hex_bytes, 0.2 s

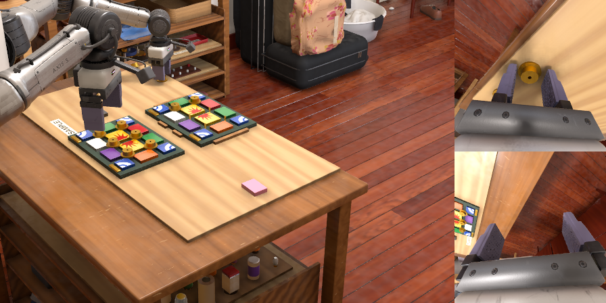R -247 633 1281, 0 100 0, -19 0 -98, 94. L -222 956 2222, 0 100 0, -28 0 -96, 42. Base. Camera 991, 0 49 87, 100 1 0

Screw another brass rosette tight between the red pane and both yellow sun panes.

8008008008008008000007FD800845800800800CFF800800800
